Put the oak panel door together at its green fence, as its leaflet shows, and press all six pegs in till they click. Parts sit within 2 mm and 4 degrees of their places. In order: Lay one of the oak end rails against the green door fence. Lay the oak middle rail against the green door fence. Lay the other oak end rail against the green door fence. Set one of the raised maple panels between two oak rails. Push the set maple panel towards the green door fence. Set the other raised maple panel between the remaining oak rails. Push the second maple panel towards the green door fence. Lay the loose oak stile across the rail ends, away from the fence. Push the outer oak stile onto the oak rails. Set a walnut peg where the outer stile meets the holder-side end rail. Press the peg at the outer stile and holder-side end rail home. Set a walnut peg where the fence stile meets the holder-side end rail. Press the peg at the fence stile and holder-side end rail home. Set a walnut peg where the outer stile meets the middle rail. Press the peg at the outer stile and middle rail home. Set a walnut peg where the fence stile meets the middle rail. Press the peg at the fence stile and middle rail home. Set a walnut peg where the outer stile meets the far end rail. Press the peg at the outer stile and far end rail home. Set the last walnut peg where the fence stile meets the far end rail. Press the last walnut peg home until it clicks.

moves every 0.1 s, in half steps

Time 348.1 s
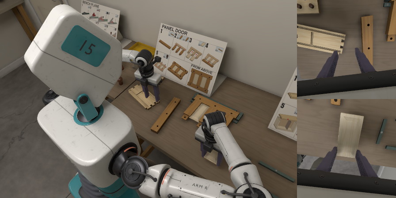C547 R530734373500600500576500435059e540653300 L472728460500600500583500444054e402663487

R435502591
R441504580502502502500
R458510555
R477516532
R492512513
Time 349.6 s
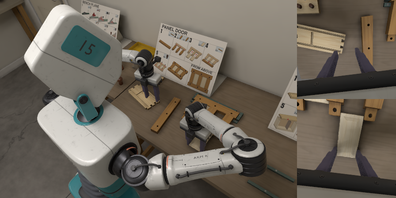C547 R519747394500600500575500434059e546653329 L472728460500600500583500444054e402663487

R527500532
R529500534
R536500539
R541500546
R537500543
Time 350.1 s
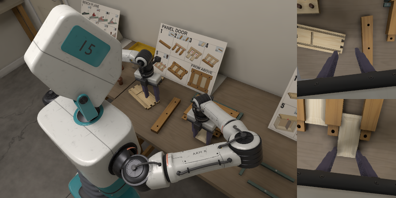C547 R528747405500600500575500434059e546654336 L472728460500600501583500444054e402663487

R527502532e497498523
R515502518
hold
R502500500
hold
hold
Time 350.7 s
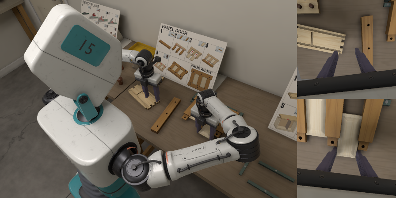C547 R532747409500600500575500434059e545654340 L472728460500600500583500444054e402662487

hold
R500500500500500500510
hold
hold
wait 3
R495500495
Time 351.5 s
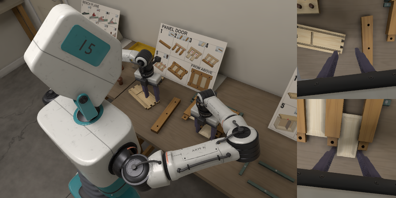C547 R532747409500600500575500434069e545654340 L472728460500600500583500444054e402662487

R487500484
R480498477
R478498475
R483500480
hold
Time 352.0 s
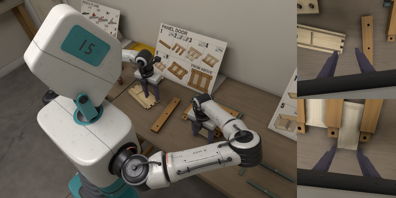C547 R528747404500600501575500434069e546654335 L472728460500600500583500444054e402662487

R498500498
hold
R500498500500500500460
R500500500500500500460
R500500500500500500460
hold
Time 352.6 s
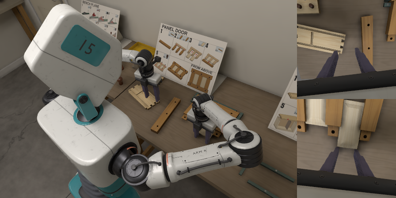C547 R527747404500600500575500434048e546654335 L472728460500600500583500444054e402662487

R500500500500500500470
hold
hold
hold
hold
hold
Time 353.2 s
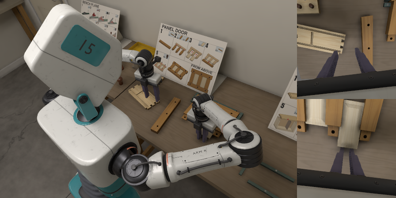C547 R527747404500600500575500434018e546654335 L472728460500600500583500444054e402662487

R505500507
R517500520
R527500532
R537500543
R535500541
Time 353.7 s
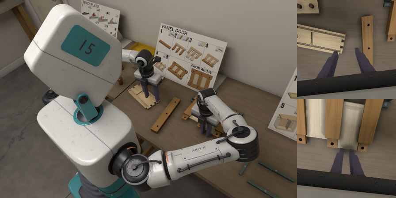C547 R534747411500600500575500434018e545655340 L472728460500600500583500444054e402662487

R527500530
R515500518
hold
hold
R502500502
hold
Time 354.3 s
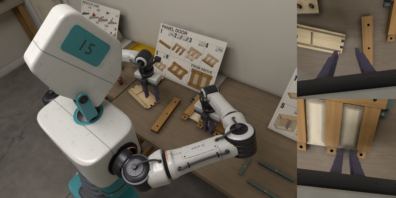C547 R537747414500600500575500434018e545656343 L472728460500600500583500444054e402662487

R500494500 L492498501500498500510
R497482496 L480494501500494500500
R495464495e499474490 L460486502500486500500
R497446494 L438480503500478500500
R501430482 L418474504500472500500
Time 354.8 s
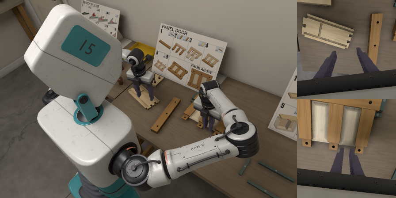C547 R536737413500600501575500434018e544651341 L461724461500600501590500456064e394661489

R506424459 L406468504498468500500e406484506
R507424442 L404468504498466502500e405482500
R509426438 L411470503498468502500
R508440446 L428478503500476502500
R506458463 L450486504500484502500
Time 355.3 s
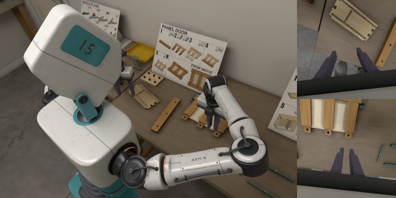C547 R538719399500600501575501434018e544644325 L438717462501600501598499481064e370658488

R505476479 L472492502498490502500
R503492491
hold
L500500500
hold
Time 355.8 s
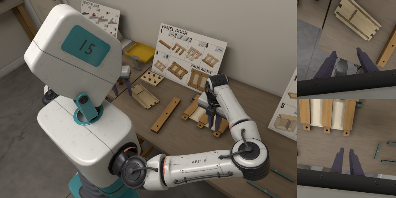C547 R539717397500600501575500434018e544644322 L436716462500600500599500484064e366658488

B501500496
B504500486
R500500500 B508500470
R502502498 L504500499 B513499455
B516499444
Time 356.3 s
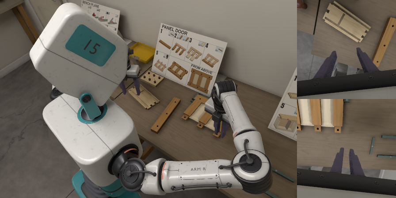C547 R545717387500600500567500426018e542644314 L450716463500600500597500474064e379658494

B519499436
B520499431
B520499430
R500500498 B518499433
B517499440
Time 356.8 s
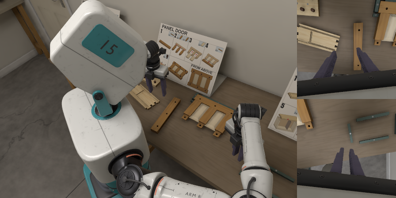C547 R555717359500600501546500411018e534644290 L483716457500600500587500450064e423658505

B514499450
R500498502 B510499463
B506500478
R498498502
L498500502
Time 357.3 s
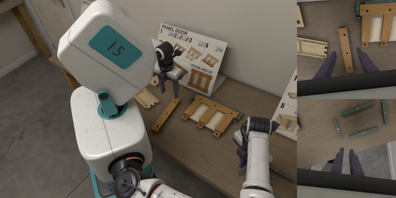C547 R557717349500600501538500407018e528644279 L495716453499600500581500442064e444658507

R500500502 L498500502
hold
hold
hold
L498516500
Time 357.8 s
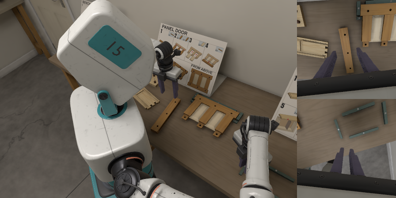C547 R557717349500600500538500407018e529644280 L495716453500600500582500442064e443658507

L498536500
L496560501
L496572503500498500500
L496564503
L498544502
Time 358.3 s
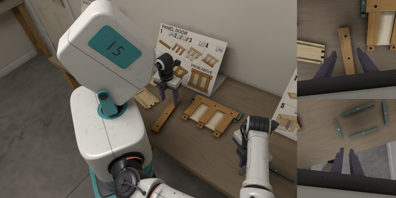C547 R558717349500600500538500407018e529644280 L494732454499600500582501443064e442664508

L498522500
hold
L500500500
hold
L500502500
L500514500
L502528500
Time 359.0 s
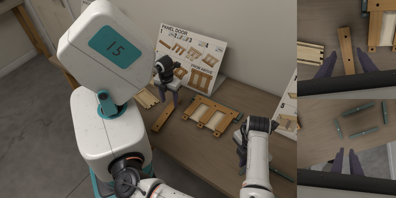C547 R558717349500600500538500407018e529644280 L494735454500600500582500443064e442666508

L502544502
L500552502
L500544500
L500530500
L500514500
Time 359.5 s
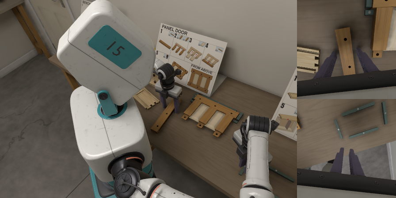C547 R558717349500600500538500407018e529644280 L494746454499600500582500443064e442670507

hold
hold
L500500500500500500460
L500500500500500500460
L500500500500500500460
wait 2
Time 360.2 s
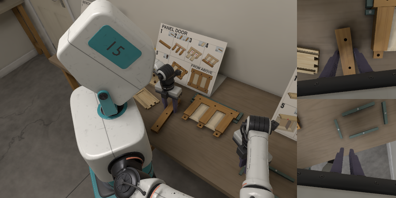C547 R558717349500600500538500407018e529644280 L494747454500600500582500443040e442671507

L500500500500500500460
L500500500500500500490
L500500500500500500490
L500500500500500500490
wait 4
L500484500
L500466500e498480502
L502450498500496500500
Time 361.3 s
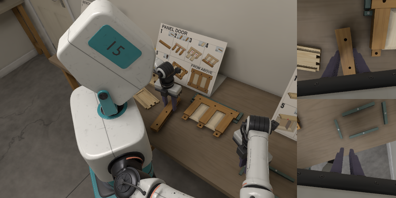C547 R558716349500600500538500407018e529644280 L494742454500600500582500443040e442669507

L505442491500490500500
L513458480500474500500
L521480466498458500500
L527492453498442500500
L530498447500432500500
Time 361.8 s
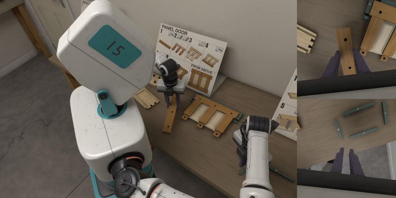C547 R558717349500600500538500407018e529644280 L499734446500600500598500478040e450666505

L532500445500428500500e567500472
L534500442498426500500e562496470
L534498442498426498500
L534498444500426498500
L532500445500428500500
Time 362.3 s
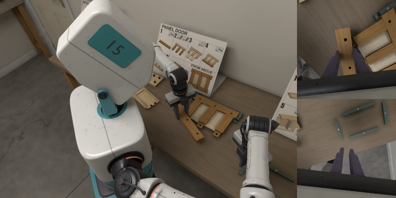C547 R558717349500600500538500407018e529643280 L507734432500600500592500540040e468666496

L529504449498432500500
L522520460498448498500
L516536471500464498500
L510540484500480498500
L503536495
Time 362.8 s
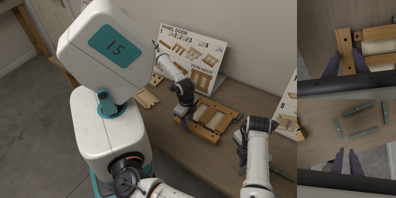C547 R558717349500600500538500407018e529643280 L513742422500600500566500575040e477671488

L500520500
L500506500500500500500
hold
hold
L500510502
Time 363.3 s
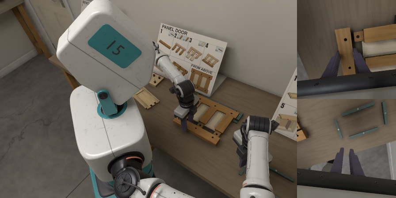C547 R558717349500600500538500407018e529643280 L513744422500600500566500575040e477672488

L503522504
L507518507
L510504511
L510500515
L510500513
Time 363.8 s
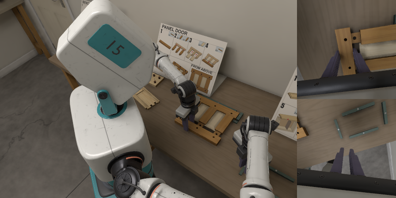C547 R557717349500600500538500407018e529643280 L515747424500600500566500575040e476674488

L507500507
hold
hold
L500500500500500500510
L500500500500500500506
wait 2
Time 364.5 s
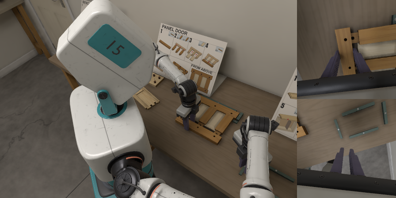C547 R558717349500600500538500407018e529643280 L516747425500600500566500575049e476674489

hold
hold
L500498500
L500486500
L500474500
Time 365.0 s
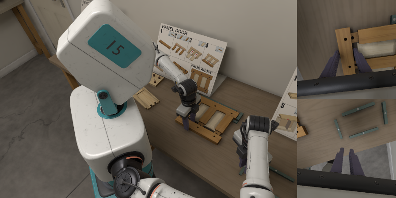C547 R558717349500600500538500407018e529643280 L516745425500600500566500575046e476673489

L499464496
L499462490e508476497
L498474472e518484485
L497490454e530494471
L496498436
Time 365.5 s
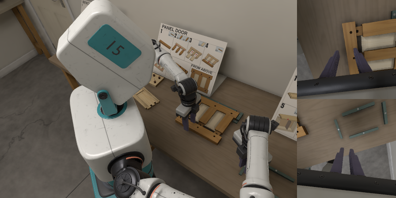C547 R557717349500600500538500407018e529643280 L515738417500600500566500575046e480669485

L495500430
L497500442
L498504462500500500460
L499514482500500500460
L499526496498500500460
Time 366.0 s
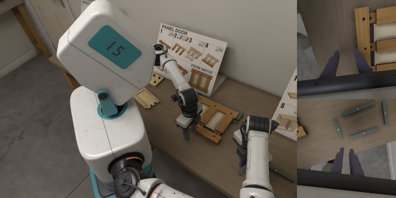C547 R558717349500600500538500407018e529644280 L514740406500600500566500575046e488670476

L503536504
L507536509500500498460
L515524516500500498480
L522510525500500500500
L522502527
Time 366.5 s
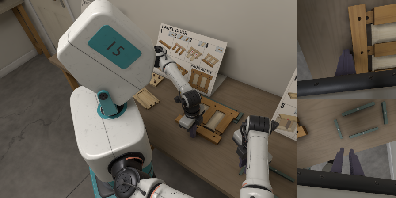C547 R558717349500600500538500407018e529644280 L518747410500600500566500575000e486674478

L517498522
L515498518
L515500516
L515500516
L514500514
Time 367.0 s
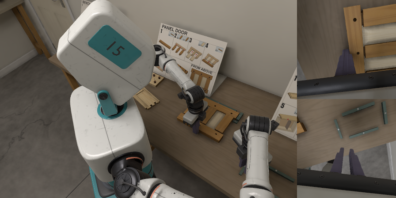C547 R558717349500600500538500407018e529644280 L522747415500600500566500575000e485673480

L507500509
hold
hold
hold
L497492496
L493480491
